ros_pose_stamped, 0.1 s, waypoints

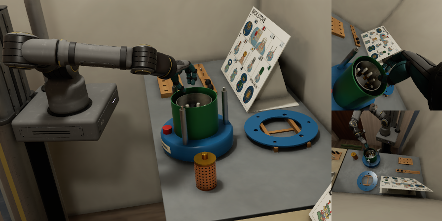R 467 -70 221, 20 28 -94, 55 76 34, 22, tips 13 22 104, 20 57 105, 6 57 105. Base. Camera 613 -1189 734, -17 87 -46, 99 14 -10
pose: {position: {x: 0.4673, y: -0.0699, z: 0.2209}, orientation: {x: 0.301, y: 0.937, z: 0.166, w: 0.055}}
gripper: {position: 0.0218}
thumb: {thumb_x: 0.0130, thumb_y: 0.0224, thumb_z: 0.1042}
index: {index_x: 0.0197, index_y: 0.0567, index_z: 0.1051}
middle: {middle_x: 0.0057, middle_y: 0.0568, middle_z: 0.1051}
base: {forward: 0.0000, left: 0.0000, turn_left: 0.000}

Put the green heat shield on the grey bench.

pose: {position: {x: 0.4485, y: -0.0788, z: 0.2188}, orientation: {x: 0.341, y: 0.912, z: 0.212, w: 0.080}}
thumb: {thumb_x: 0.0131, thumb_y: 0.0226, thumb_z: 0.1042}
middle: {middle_x: 0.0057, middle_y: 0.0570, middle_z: 0.1052}
base: {forward: -0.0004, left: 0.0002, turn_left: -0.001}
